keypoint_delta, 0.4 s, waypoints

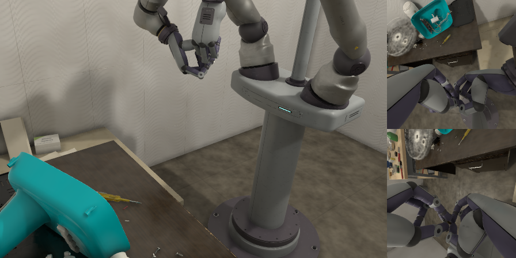R 83 340 1000, 99 4 -12, -10 85 -51, 0, tips 17 42 113, 24 57 114, 6 32 81, -11 28 72. L 59 314 983, 25 81 52, 30 -58 76, 3, tips 16 -40 137, 23 -59 139, 5 -60 138, -11 -30 88. Camera 1340, 3 49 87, 100 -5 0

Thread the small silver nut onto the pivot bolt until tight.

R500500500t500503497i500497499m500500500r500500500 L501500500508503491494495510t501490497i500504498m500503498r500502492
